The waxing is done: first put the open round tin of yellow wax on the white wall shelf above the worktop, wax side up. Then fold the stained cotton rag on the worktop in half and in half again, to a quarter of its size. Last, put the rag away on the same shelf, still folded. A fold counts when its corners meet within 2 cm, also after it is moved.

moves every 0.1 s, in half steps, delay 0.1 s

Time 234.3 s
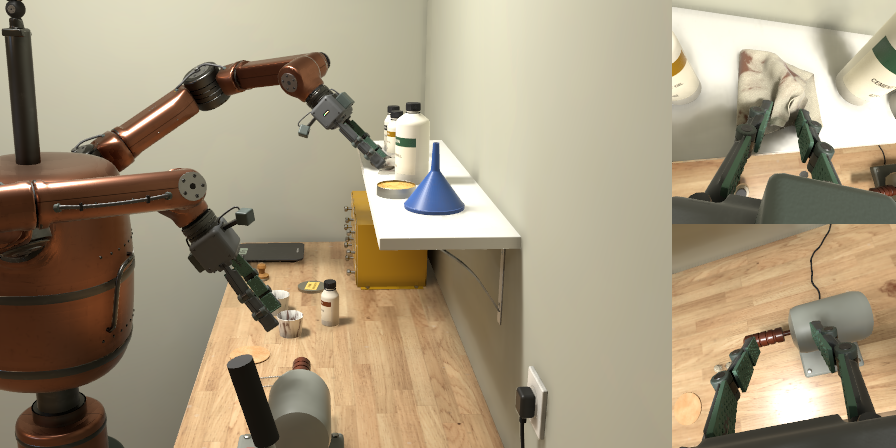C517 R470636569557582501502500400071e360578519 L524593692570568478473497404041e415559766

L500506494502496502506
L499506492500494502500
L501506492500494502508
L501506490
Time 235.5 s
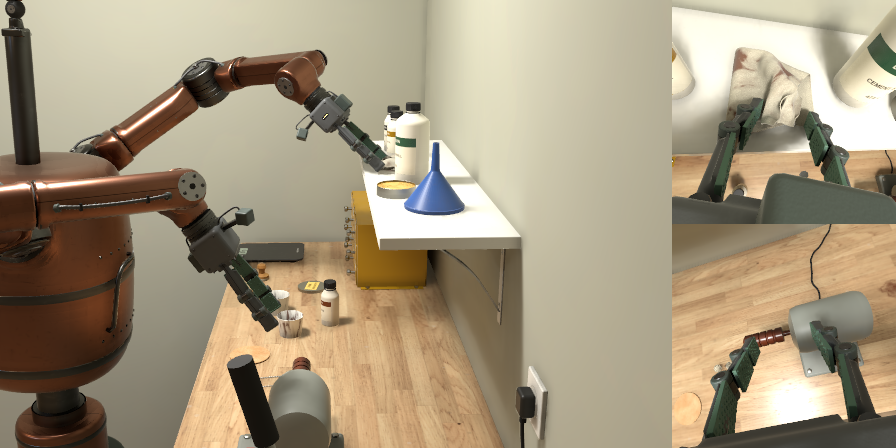C517 R470636569557582501502500400071e360578519 L524593689572568483478500402061e416557761

hold
L502492502494498502500
L502478506490496503490
L503468518490494503487
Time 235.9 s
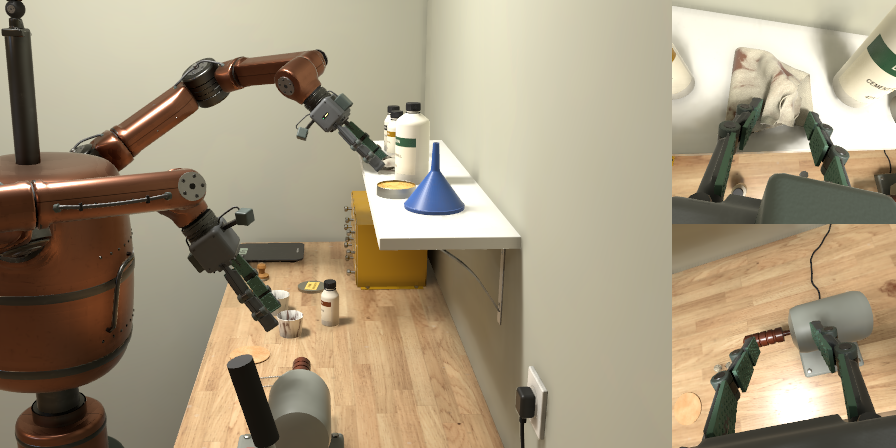C517 R470637569557582501502500400071e360578519 L524593689571568483479498402061e416557761

L504462532494494500475
L505466538498494500500
L507472538500494500474
L507486536500492500500
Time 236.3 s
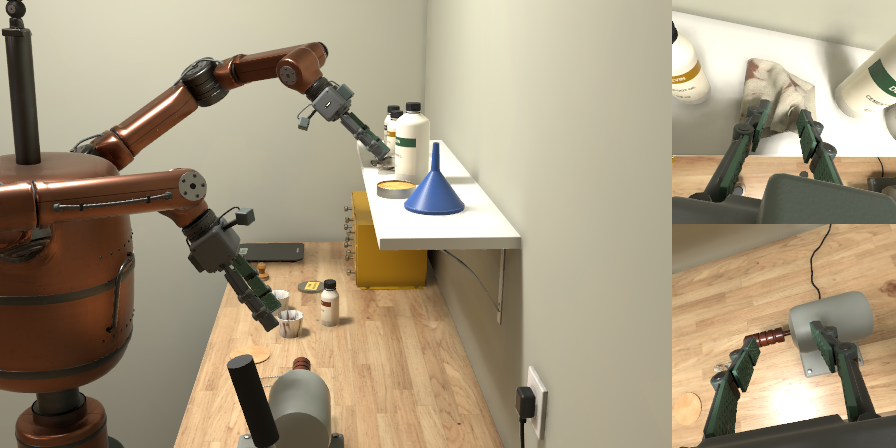C517 R470636569557582501502500400071e360578519 L525587694571568483482495402031e415556763

L506496532500492500478
L506502532500492500500
L504504528500492500500
L503504520e494494502
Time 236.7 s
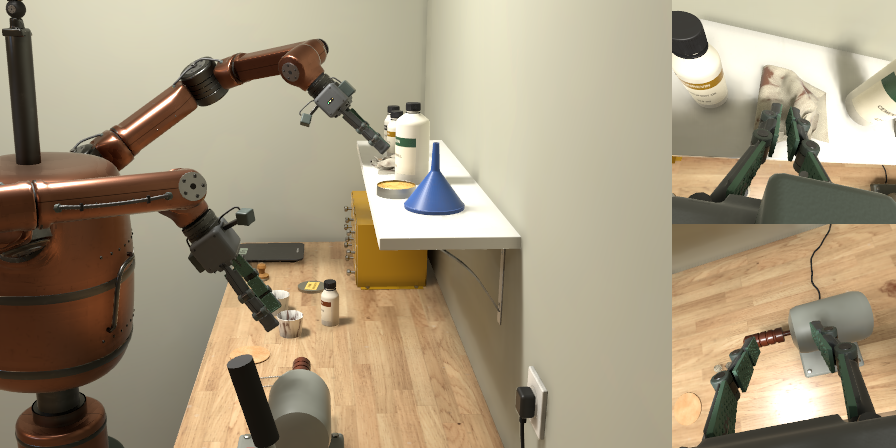C517 R470636569557582501502500400071e360578519 L526587699572568486486495401008e414556764

hold
L500500504
hold
hold
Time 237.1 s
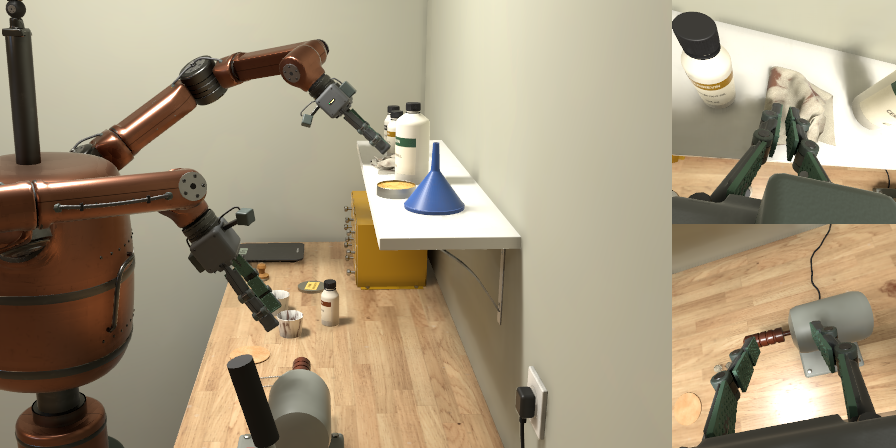C517 R470636569557582501502500400071e360578519 L527587701572568488488495401008e413555764

hold
L500512500498500500500
L500524500
L498532500496500500500
L498530502
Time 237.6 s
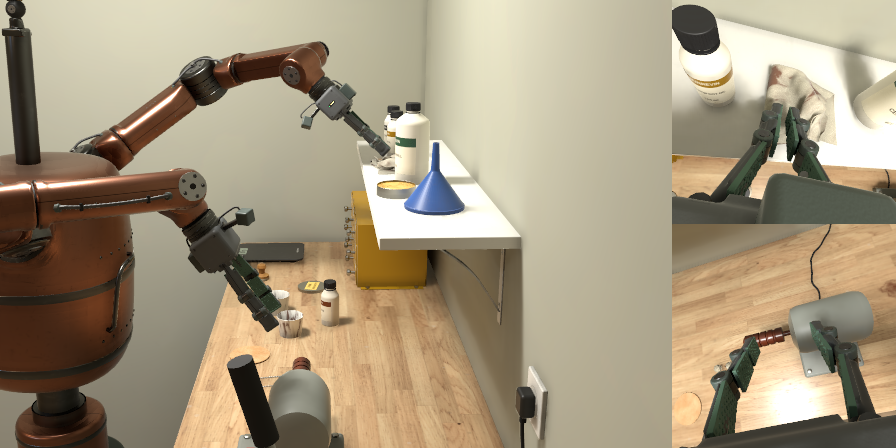C517 R470636569557582501502500400071e360578519 L527589701572568487488494401008e413556765

L498524502
L500516500500500500509
L498510496502500500500
L497504490504500500518
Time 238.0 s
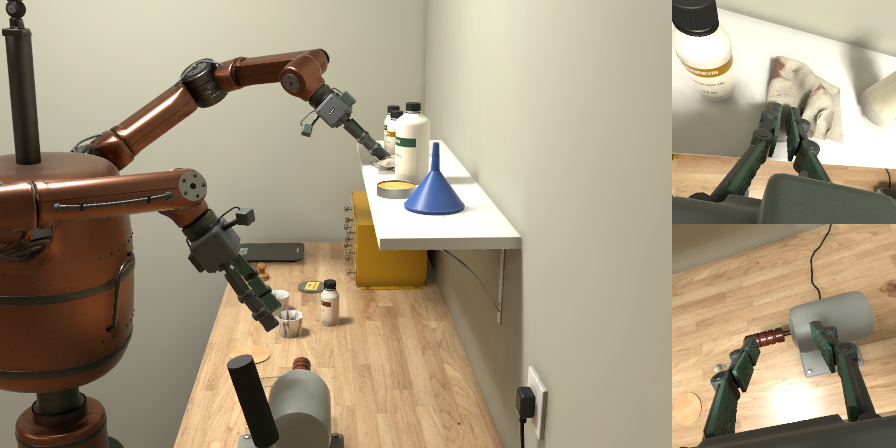C517 R470636569557582501502500400071e360578519 L527593701572568487488493401016e414557766

L497502488506500500500
L497504486506500500514
L497504486
L497504484504500500517
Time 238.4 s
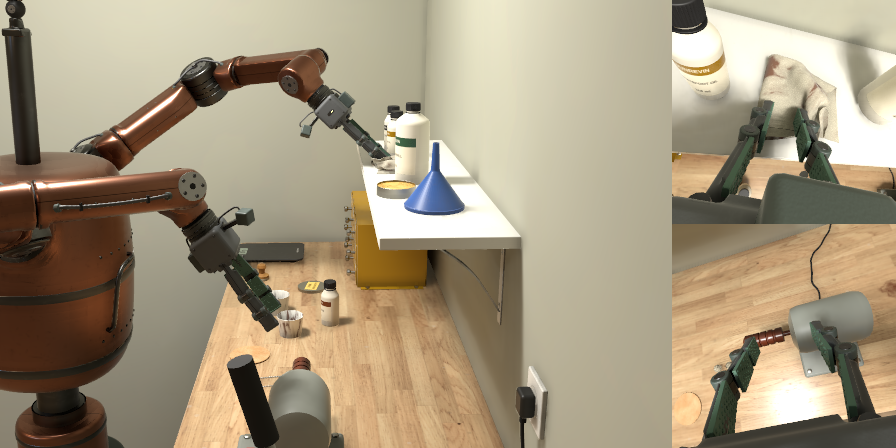C517 R470636569557582501502500400071e360578519 L526593699573568488488496401034e414557765

L499504484
L499504486
L499504490
hold
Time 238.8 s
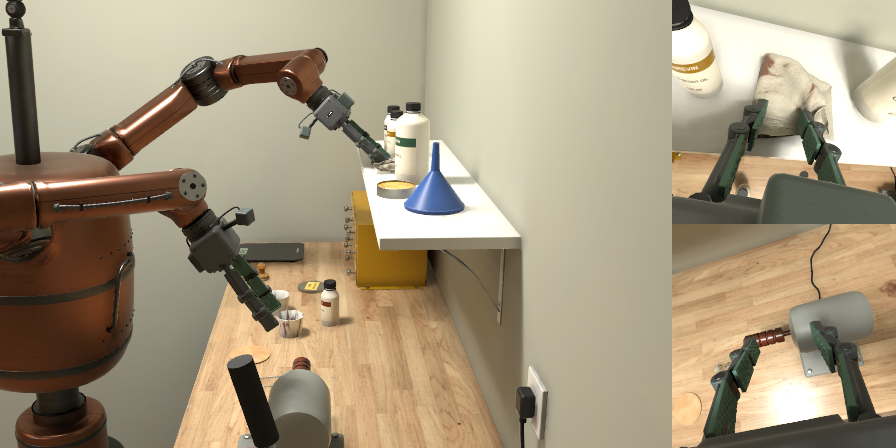C517 R470636569557582501502500400071e360578519 L526593696573568489488498401047e414556762

L500504498500500502500
hold
hold
hold
